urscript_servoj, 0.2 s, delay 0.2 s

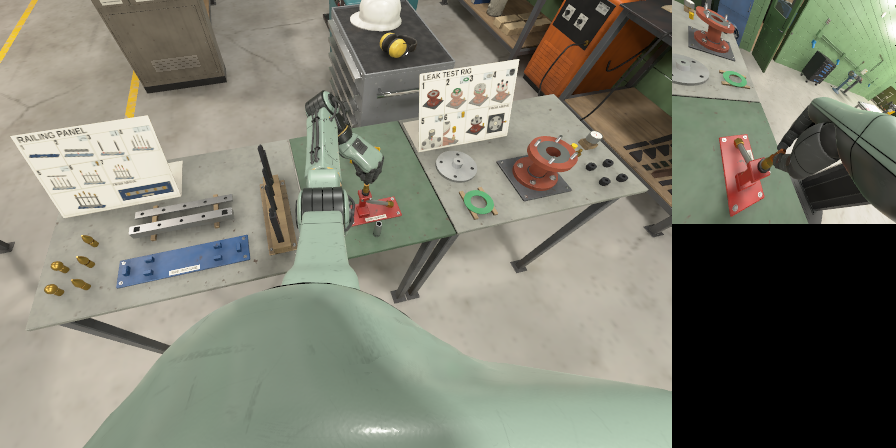R joints 12 50 43 -38 -112 115, 660 -261 1067, -4 -8 -100, -71 -70 8, 0, tips 20 43 148, 22 68 150, 8 54 75, -14 52 68. Torso joints 826. Base. Camera 96 -18 1791, 50 -13 -86, -24 -97 0
servoj([0.2109, 0.8675, 0.7497, -0.6664, -1.9591, 2.0080])
rq_move(255)
set_thumb([0.020, 0.043, 0.148])
set_index([0.022, 0.068, 0.150])
set_middle([0.008, 0.054, 0.075])
set_ring([-0.014, 0.052, 0.068])
set_torso([0.826])
set_base([0.000, 0.000, 0.0000])

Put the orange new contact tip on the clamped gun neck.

servoj([0.2094, 0.8642, 0.7629, -0.6701, -1.9602, 1.9899])
set_thumb([0.020, 0.044, 0.148])
set_middle([0.008, 0.054, 0.076])
set_ring([-0.014, 0.051, 0.068])
set_base([0.000, 0.000, 0.0004])
